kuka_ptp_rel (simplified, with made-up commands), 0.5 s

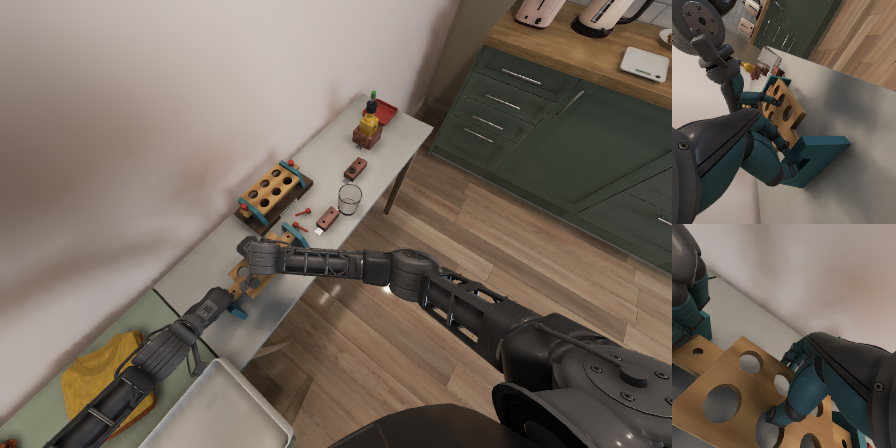R joints 40 2 -68 76 13 -62 41, 516 138 933, 1 0 -100, 88 48 1, 65, tips 15 6 125, 24 86 126, 6 86 125, -10 43 56. L joints 15 73 -56 123 24 -28 1, 423 260 949, 39 19 -90, -48 88 -2, 5, tips 19 -32 124, 21 -58 126, 7 -44 63, -10 -43 56. Torso joints 513. Base. Camera 216 -23 1655, 40 -16 -90, -38 -92 0

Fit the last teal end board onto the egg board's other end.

R: PTP_REL {A1 0.03, A2 0.00, A3 0.01, A4 0.08, A5 0.02, A6 -0.09, A7 0.00}
R: GRIP(50.4)
L: PTP_REL {A1 2.35, A2 -2.66, A3 -1.68, A4 -0.50, A5 -1.24, A6 -2.17, A7 0.66}
L: GRIP(0.0)
